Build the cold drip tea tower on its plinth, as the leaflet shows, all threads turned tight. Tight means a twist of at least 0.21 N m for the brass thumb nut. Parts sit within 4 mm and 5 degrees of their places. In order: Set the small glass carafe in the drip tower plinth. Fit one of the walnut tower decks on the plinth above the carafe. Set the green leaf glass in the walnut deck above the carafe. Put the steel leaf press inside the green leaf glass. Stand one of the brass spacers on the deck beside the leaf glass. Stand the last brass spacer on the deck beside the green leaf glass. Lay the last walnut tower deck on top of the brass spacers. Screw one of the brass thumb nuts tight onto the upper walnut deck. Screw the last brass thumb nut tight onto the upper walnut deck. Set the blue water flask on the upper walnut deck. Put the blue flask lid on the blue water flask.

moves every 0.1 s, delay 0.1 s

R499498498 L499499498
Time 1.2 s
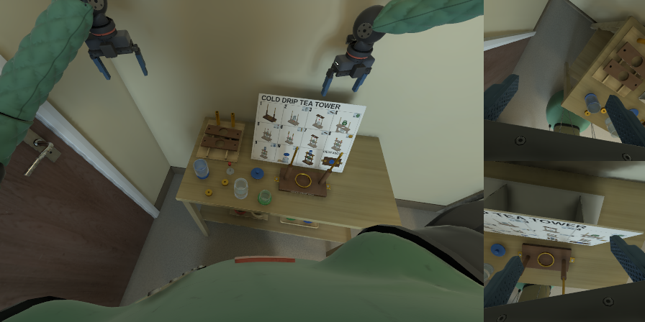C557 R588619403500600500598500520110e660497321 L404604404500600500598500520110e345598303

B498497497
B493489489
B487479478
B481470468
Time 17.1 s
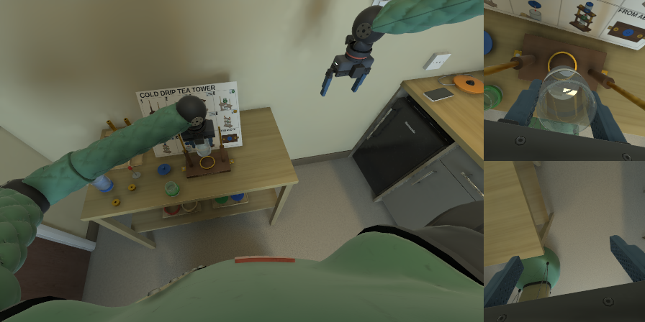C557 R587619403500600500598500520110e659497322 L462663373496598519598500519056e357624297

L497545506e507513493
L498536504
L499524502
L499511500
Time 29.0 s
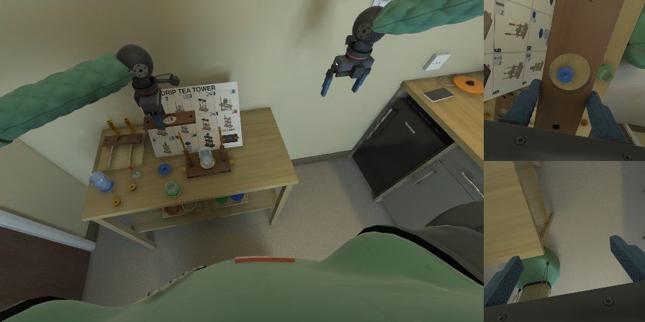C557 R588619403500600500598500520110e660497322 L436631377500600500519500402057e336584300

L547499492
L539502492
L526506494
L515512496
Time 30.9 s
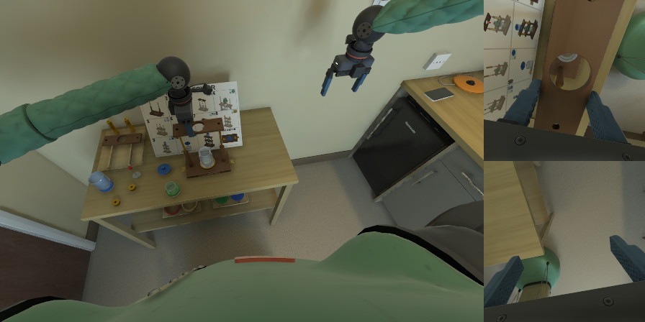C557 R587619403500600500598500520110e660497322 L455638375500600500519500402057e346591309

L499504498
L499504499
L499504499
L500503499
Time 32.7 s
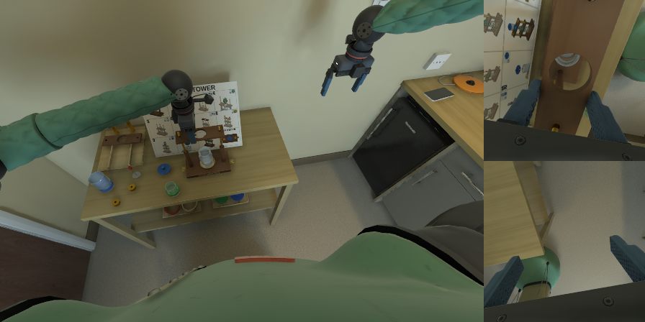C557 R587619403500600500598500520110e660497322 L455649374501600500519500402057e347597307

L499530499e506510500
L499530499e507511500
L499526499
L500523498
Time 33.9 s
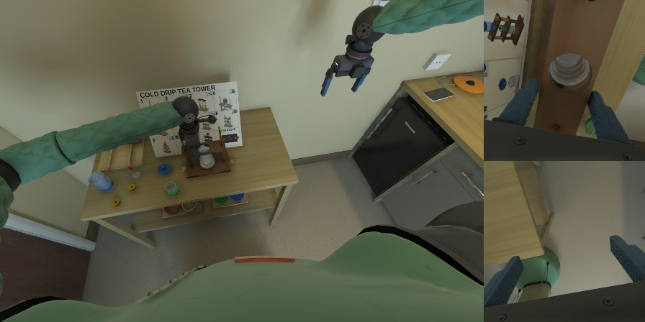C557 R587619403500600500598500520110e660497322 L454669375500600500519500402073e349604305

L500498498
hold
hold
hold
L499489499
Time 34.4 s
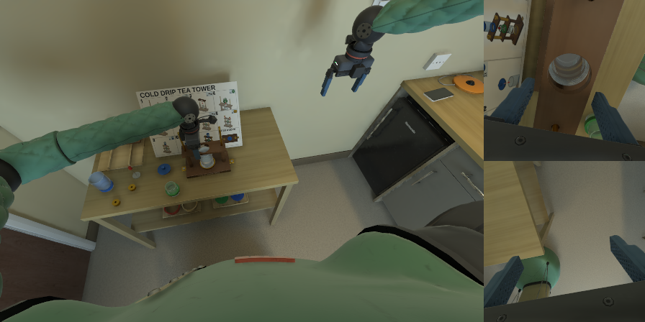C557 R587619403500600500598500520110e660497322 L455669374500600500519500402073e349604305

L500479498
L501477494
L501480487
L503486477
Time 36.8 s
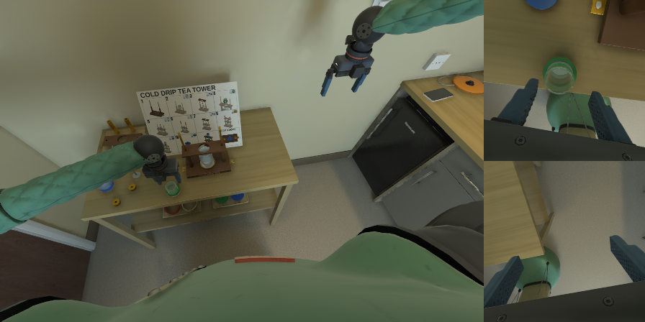C557 R588619404500600500598500520110e660497323 L429679342500600500599500516064e330613264

hold
hold
hold
L500506498
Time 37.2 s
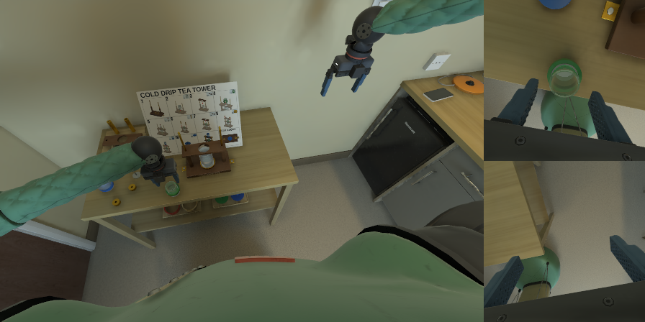C557 R588619404500600500598500520110e660497323 L428680342500600500598500520064e329613263

L500515497
L500521497
L500522499
L500518499
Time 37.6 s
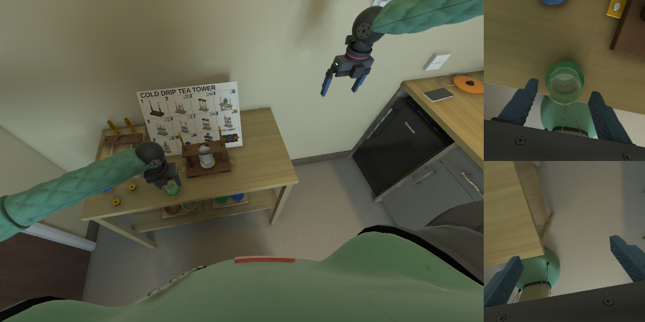C557 R588619404500600500598500520110e660497323 L428688342500600500598500520064e331617262

L499511498
L499505499501500500500
L499502500
hold
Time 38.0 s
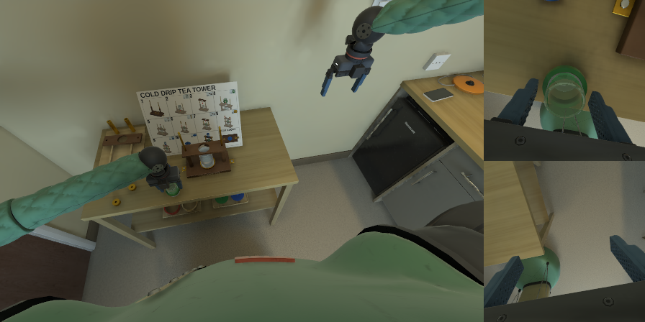C557 R588619403500600500598500520110e660497323 L428692341500600500598500520064e332618262

L500500499
L500499499500500500460
L499499499500500500460
L499499499500500499460
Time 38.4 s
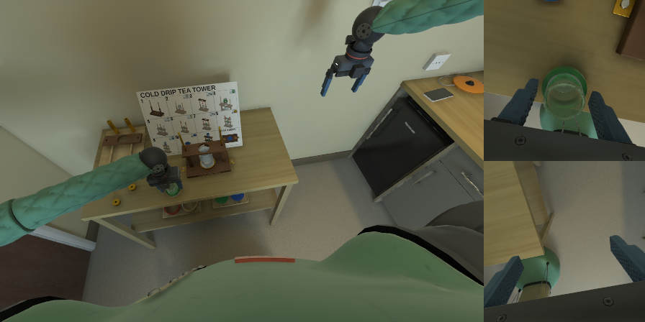C557 R588619404500600500598500520110e660497323 L428692341500600500598500520044e332618262

L500499499500500499460
L500499499500500500490
L499499499500500500490
L499499499500500500490
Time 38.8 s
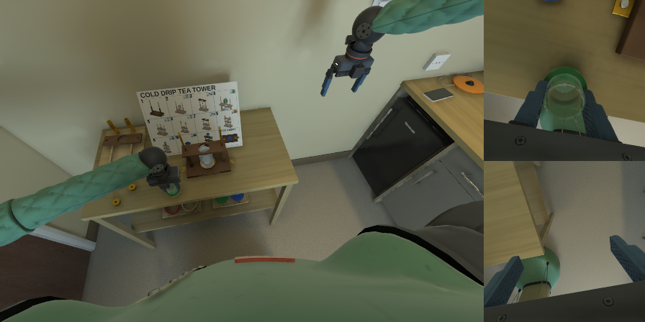C557 R588619404500600500598500520110e660497323 L428692341500600500598500520044e332618262

hold
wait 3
L500488499
L500477499
L499466499e495488507
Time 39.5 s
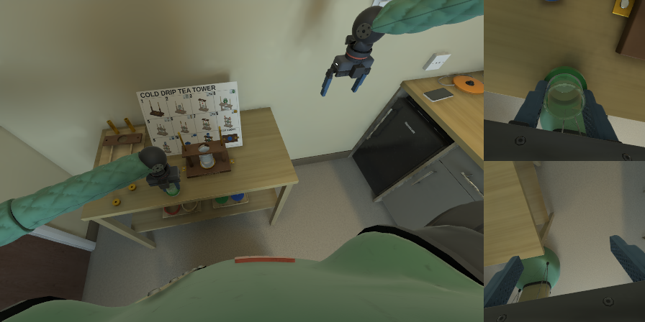C557 R588619403500600500598500520110e660497323 L428689341500600500598500520044e331617262

L500460498e494486509
L503458499e497488511
L509461501e502493515
L518465503
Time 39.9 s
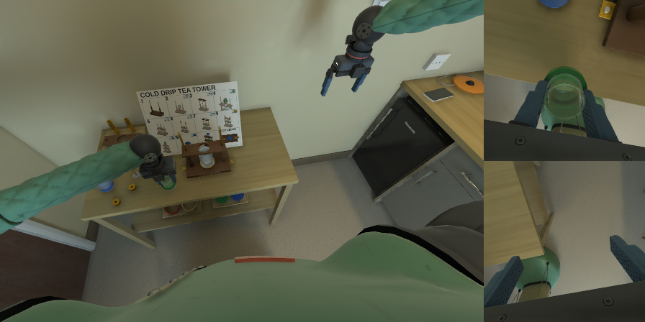C557 R588619404500600500598500520110e660497323 L430672341500600500598500520044e329611266

L527473504
L537475507
L541477510
L539480516
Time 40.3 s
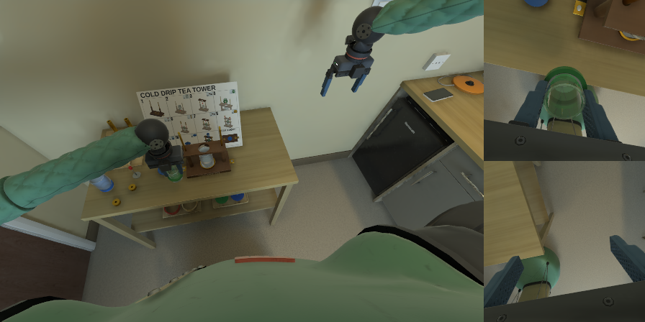C557 R588619404500600500598500520110e660497323 L443660344500600500598500520044e338615280

L534481524
L526484533e528501540
L519487540e525496538
L514489544
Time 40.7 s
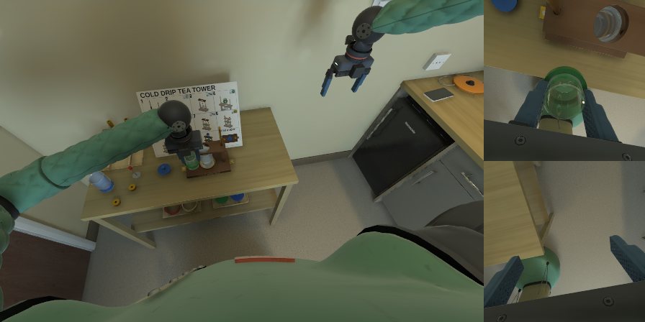C557 R587619403500600500598500520110e659497322 L456653357500600500598500520044e350616296

L509491541
L505497531
L503503520
L502509511
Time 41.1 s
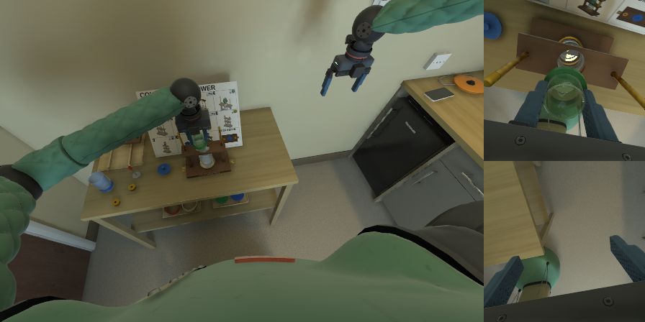C557 R587619403500600500598500520110e659497321 L460651373500600500598500520044e356615304

L501513504
L500509500
hold
L499498499
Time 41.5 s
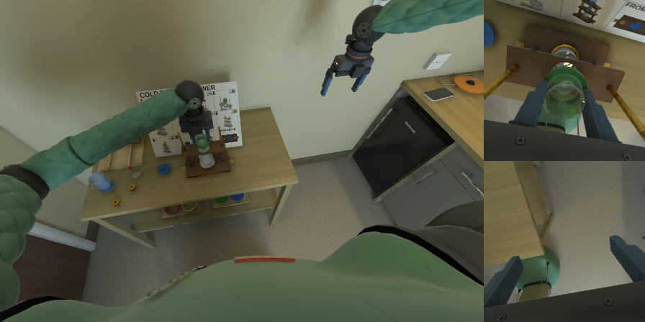C557 R587619403500600500598500520110e660497322 L461655376500600500598500520044e357616304

hold
L499499499
L499501499
L500502499
L500503499
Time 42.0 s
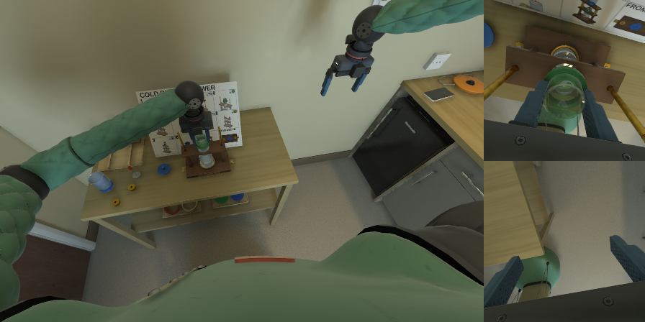C557 R587619403500600500598500520110e660497322 L461656376500600500598500520044e357617304

L499504499
L499505499
L499504499
L500504499
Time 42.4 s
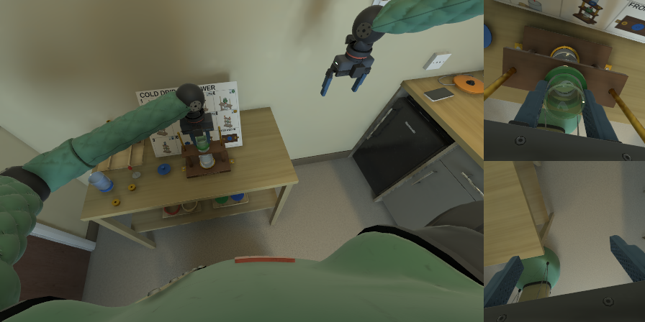C557 R587619403500600500598500520110e660497322 L461659376500600500598500520044e358618304

L500504498
L499504498
L499504499
L499504499
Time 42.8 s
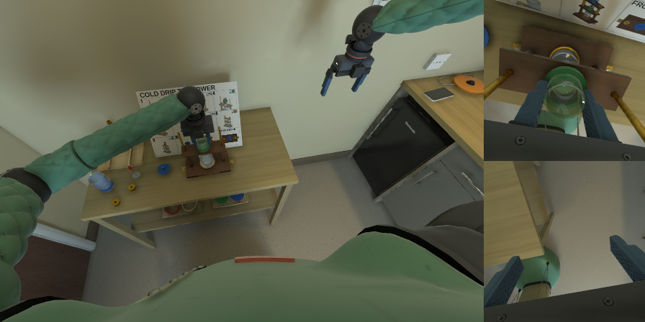C557 R587619403500600500598500520110e660497322 L461661376500600500598500520044e358619303

L499505499
L499504499
hold
hold
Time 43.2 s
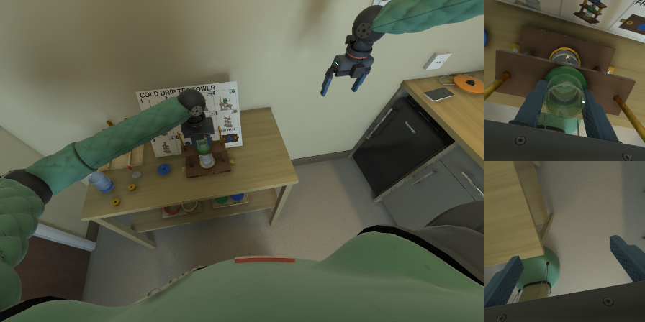C557 R587619403500600500598500520110e660497322 L461663376500600500598500520044e358619303

L500499499501500500515
hold
hold
hold
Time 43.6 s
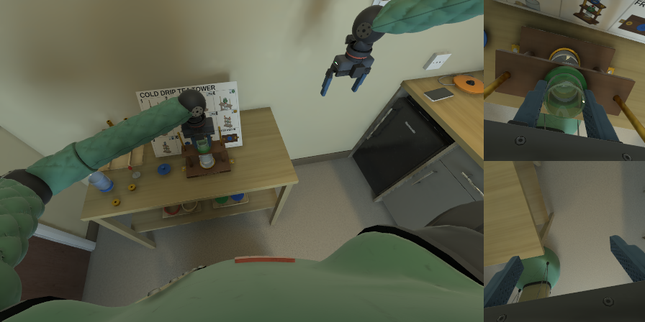C557 R587619403500600500598500520110e660497322 L461663376500600501598500520059e358619303

hold
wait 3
L499487499
L499476498
L498472496e499489508
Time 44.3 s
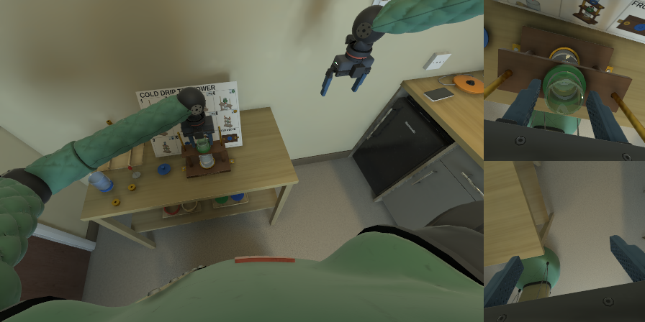C557 R587619403500600500598500520110e660497322 L461658376500600501598500520059e358618303

L497475491e496489505
L493483483500498500500
L489493474501496500500
L484501464502494500500
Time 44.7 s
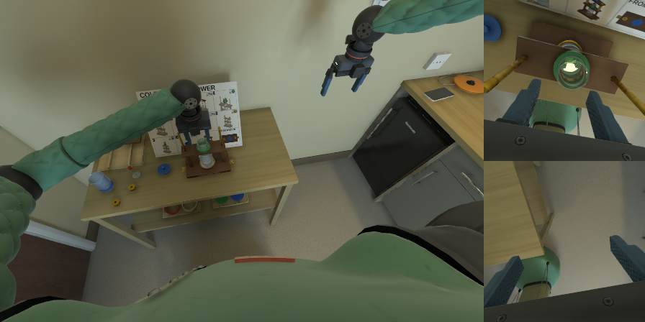C557 R587619403500600500598500520110e659497322 L458651369500600502597500522059e353615300

L481506455502493501500
L478509451502493501500
L475510452503493501500
L470511460503492501500
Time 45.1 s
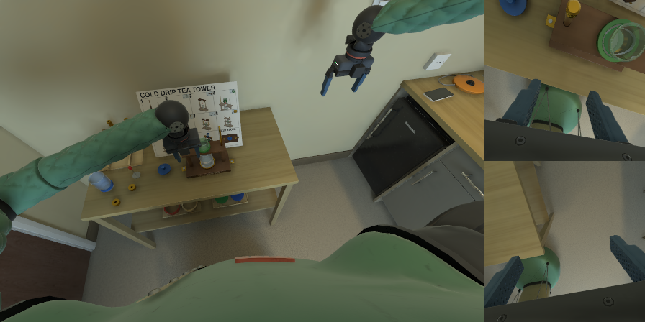C557 R587619403500600500598500520110e660497322 L449655349498600506594500533059e342617284

L465512471502492501475
L460513485502492501500e475487465
L454514495502491502500e475484467
L451514506502492502500e479484472
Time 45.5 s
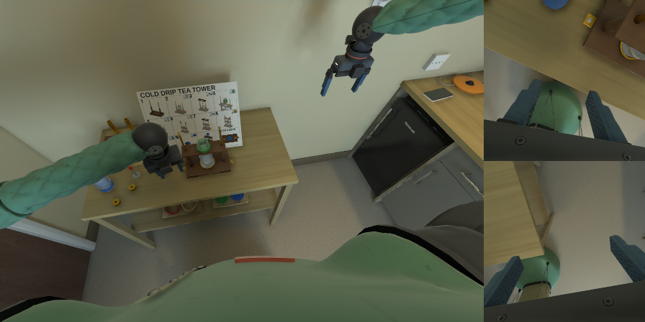C557 R588619404500600500598500520110e660497323 L432661342495599509589500545036e330612267

L450514513502493501500
L449513518503493501500
L449513520503493502500
L452513519503493502500
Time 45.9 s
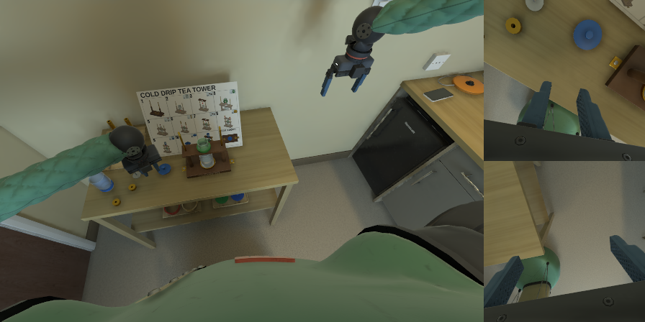C557 R588619404500600500598500520110e660497323 L411668349492599512584500554034e323606256

L450513519503492502500
L451512519502493501500e493491491
L454511518502494501500e495492495
L464509514502495501500e498496498
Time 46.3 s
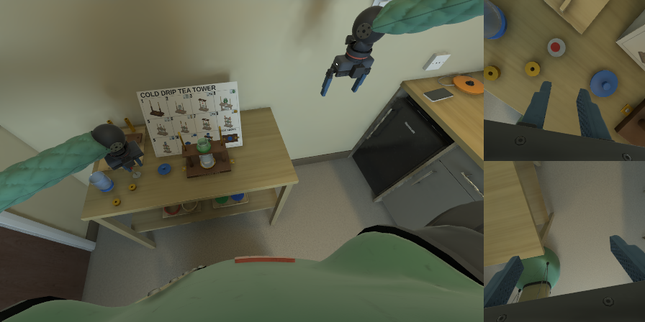C557 R588619404500600500598500520110e660497323 L389674358489598514578500563034e320601250

L476506508502496501500
L488502504
hold
hold
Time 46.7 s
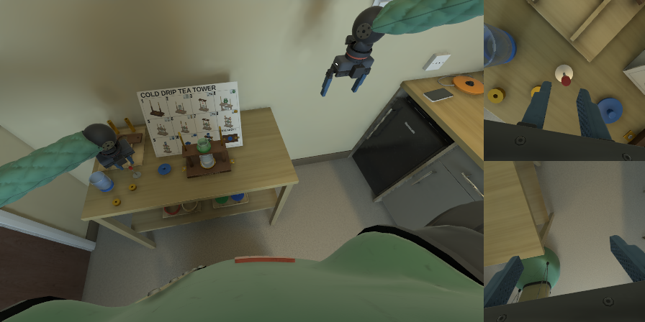C557 R588619403500600500598500520110e660497323 L383676360487598515575500566034e319600249

hold
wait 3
L501499499
hold
hold
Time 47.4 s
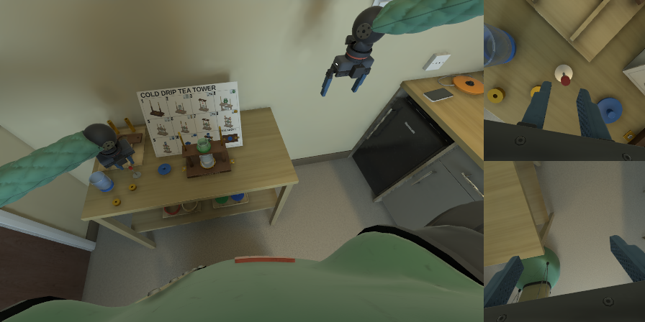C557 R588619404500600500598500520110e660497323 L383676360487598515575500566034e319600249

hold
L499509501
L498519503500499501500
L497520503
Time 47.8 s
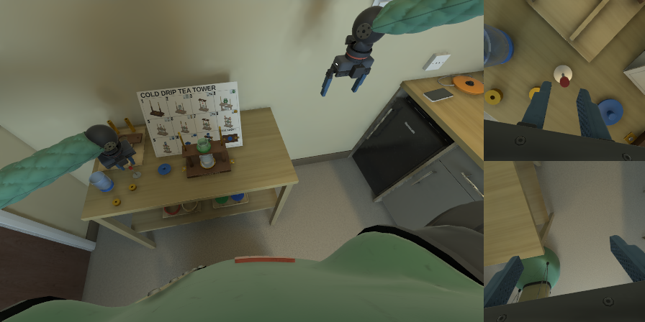C557 R588619404500600500598500520110e660497323 L383681361487598515575500566034e320603250

L497515501
L499509500
L500503499
hold
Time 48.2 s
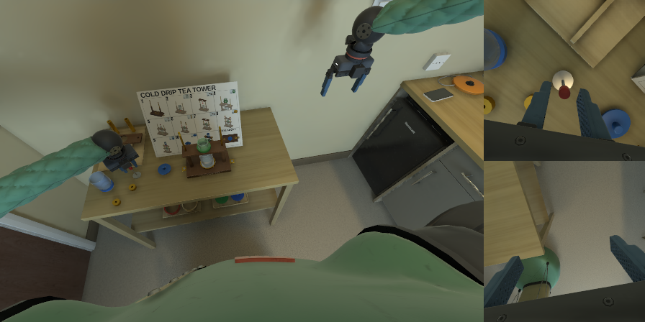C557 R588619403500600500598500520110e660497322 L382685362486598515575501566034e321605250

L500499499500500500467
hold
hold
hold
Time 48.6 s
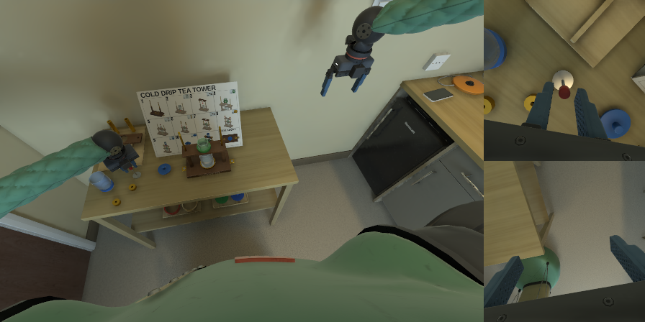C557 R588619404500600500598500520110e660497323 L382685362486598514575501566013e321605250

hold
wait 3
L500488499
L500477499
L500467499
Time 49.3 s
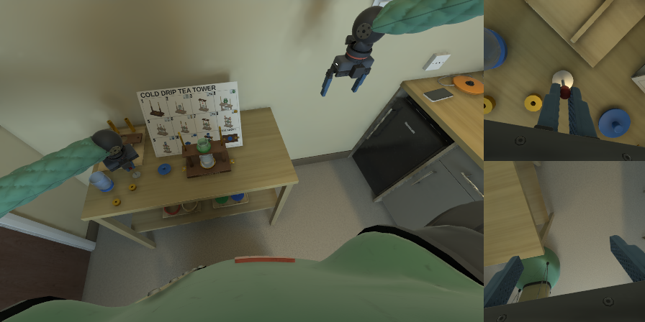C557 R588619403500600500598500520110e660497322 L382682362486598515575501566012e321603250

L500461499e495486505
L503458498
L508461498500501500500
L518469497500503500500
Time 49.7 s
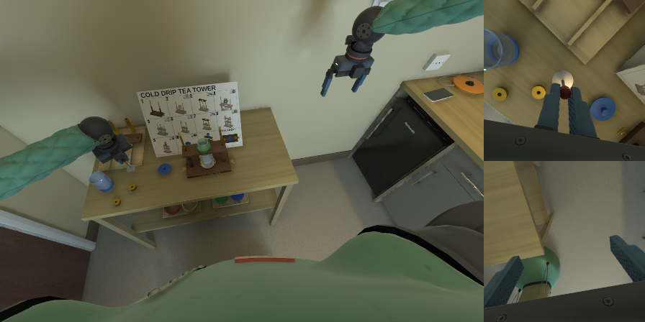C557 R588619403500600500598500520110e660497323 L383666362486598515575500566012e318597251

L527474495500505500500
L537480493500507500500
L545482492500508500500
L549483491500508500500e513513527
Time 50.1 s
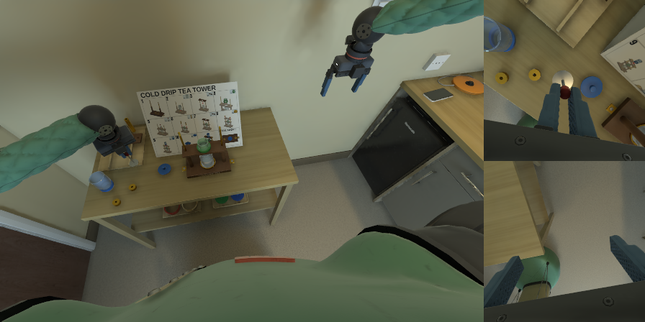C557 R588619404500600500598500520110e660497323 L397656360488598516581500559012e321599257

L550484491500508500500e514512530
L549484491500509500500e516512531
L548483491500509499500
L548484492500508499500
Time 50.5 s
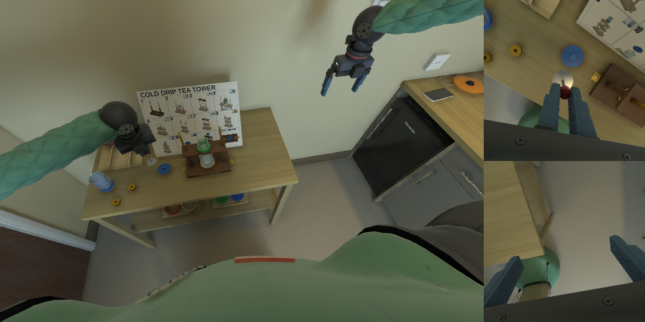C557 R588619403500600500598500520110e660497322 L418648356490598518588501548012e327604269

L548483495500508500500
L546483503500508500500
L546483511500509500500e530508545
L543483521500509500500e532503547
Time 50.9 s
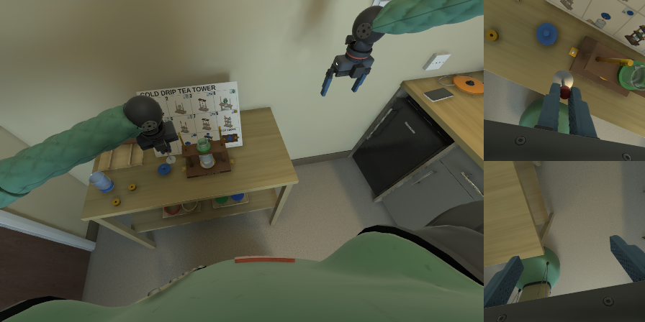C557 R588619403500600500598500520110e660497322 L440642356492598519593500537012e338609287

L537485529500509499500e533501544
L532486532500508499500e530499540
L528488531500508500500
L520494523501506500500
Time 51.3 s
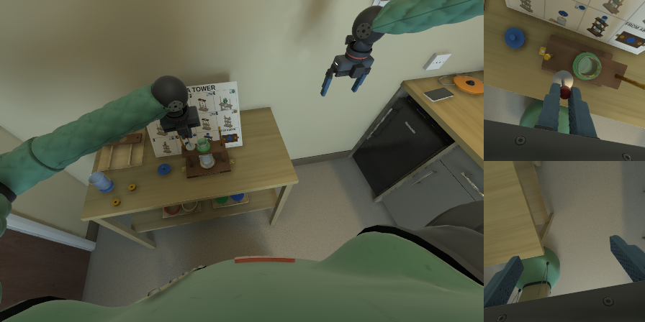C557 R587619403500600500598500520110e660497322 L456635369495598519597501524012e350608304

L513501514501504499500
L506508507
L502512502
L500509500
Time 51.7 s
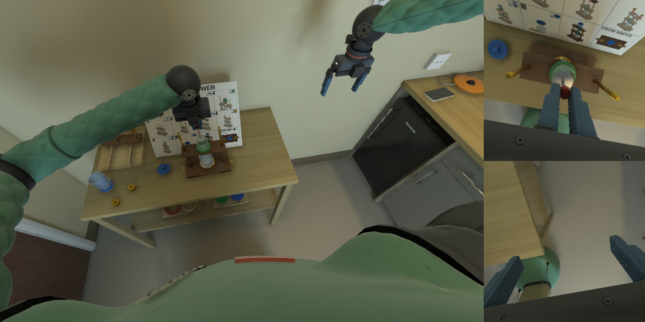C557 R587619403500600500598500520110e659496322 L461637375496598520598500519012e354610306

hold
hold
hold
hold
hold
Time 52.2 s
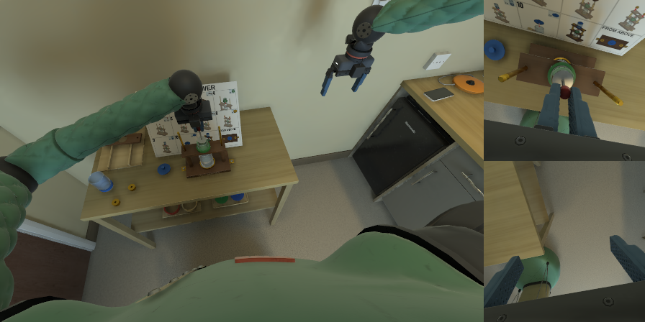C557 R587619403500600500598500520110e660497322 L461639376496598520598500519012e354610306

L498498498
hold
hold
hold
L499500499500500501500
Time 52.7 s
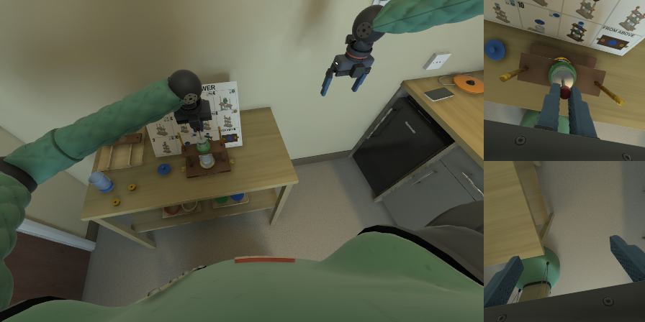C557 R587619403500600500598500520110e660497322 L461639376496598520598500519012e354610306

L499503499
L499504498
L499504498499500500500
L499504499
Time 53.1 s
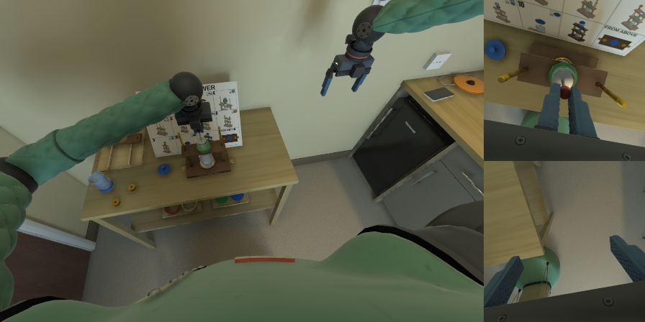C557 R587619403500600500598500520110e660497322 L461641375495598519598501519012e354611306

L500504499
L500504498
hold
hold
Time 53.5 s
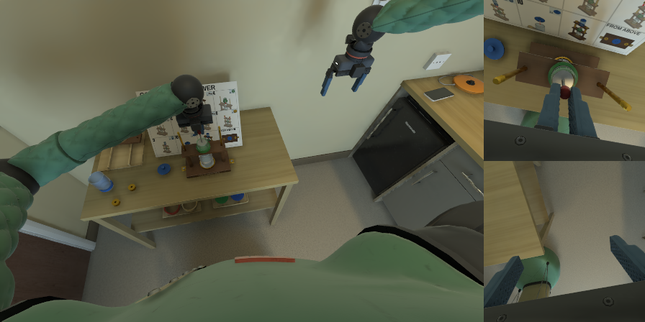C557 R587619403500600500598500520110e660497322 L461643375495598519598501519012e354612305

hold
L499508499
L499518499
L499523499
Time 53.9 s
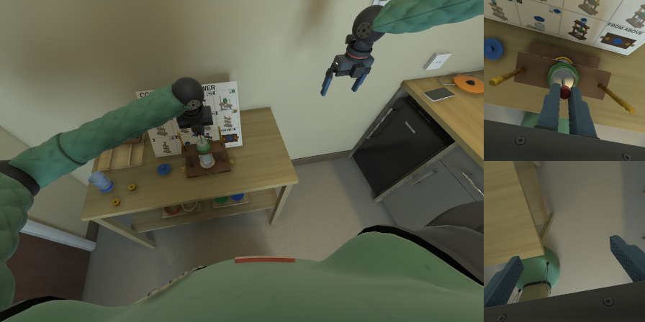C557 R587619403500600500598500520110e660497322 L461647376495598519598501519012e355613304

L499523499
L499517499e502505498
L499508499
L499503499
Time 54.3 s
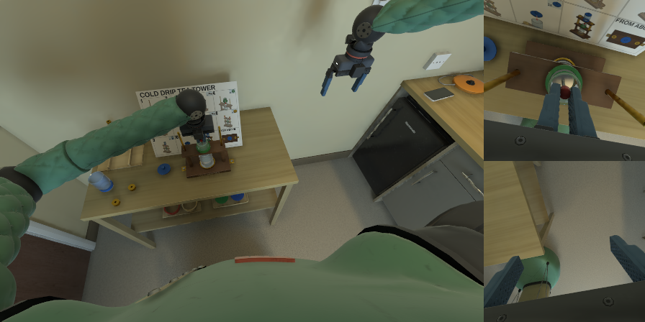C557 R587619403500600500598500520110e660497322 L461655376495598519598501519012e355616302

L500500498
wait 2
L499499499
L499501499
L499503499
